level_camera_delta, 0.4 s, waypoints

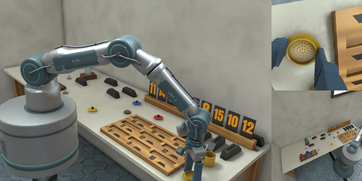R 241 715 926, -3 99 13, -27 -14 95, 58. Base. Camera 740, 1 37 93, 100 -3 0

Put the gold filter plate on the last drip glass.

R495470505500500500498 B500500500
